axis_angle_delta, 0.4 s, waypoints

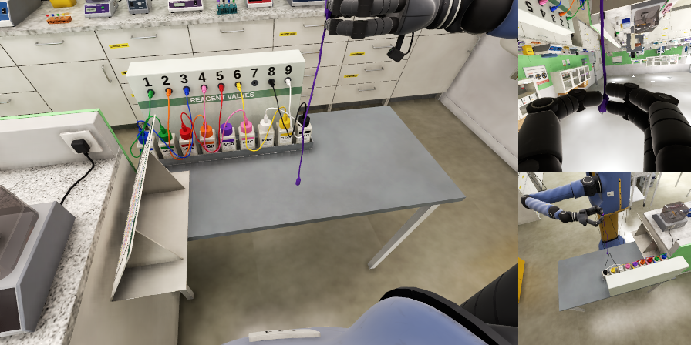R 585 -271 1349, 34 94 -6, -92 35 16, 4, tips 0 -14 158, 15 10 160, -15 14 160. Base. Camera 127 -28 1506, 62 -16 -77, -25 -97 -1

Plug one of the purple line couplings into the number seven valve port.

position: 0.0 0.0 -0.5; gripper: 0.0; thumb: 0.0 1.1 -0.6; index: 0.0 -0.8 -0.5; middle: 0.0 -0.9 -0.5
base: 0.0 0.0 0.0
